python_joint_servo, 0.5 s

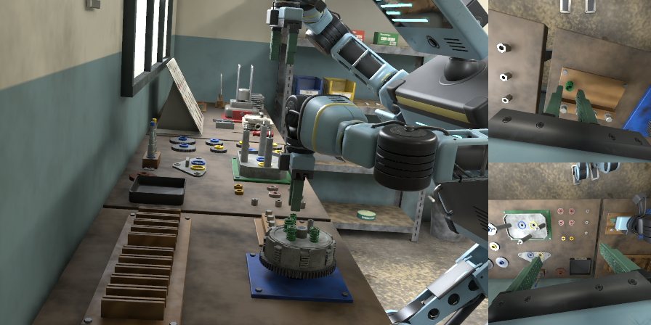R joints 169 49 -97 93 -58 114 -131, 458 -295 362, 0 0 -100, 0 100 0, 110. L joints 120 5 -84 89 85 -94 71, 480 -55 57, 0 -2 -100, 22 98 -2, 26. Torso joints 289. Base. Camera 946 1064 434, -28 -93 -24, -96 27 8
right.servo_j([2.943, 0.855, -1.692, 1.616, -1.021, 1.998, -2.290])
right.gripper.move(0.110)
left.servo_j([2.092, 0.081, -1.472, 1.550, 1.490, -1.645, 1.241])
left.gripper.move(0.026)
torso.move(0.289)
base.move(0.000, 0.000, 0.000)

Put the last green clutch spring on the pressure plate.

left.servo_j([2.059, 0.082, -1.494, 1.548, 1.457, -1.619, 1.238])
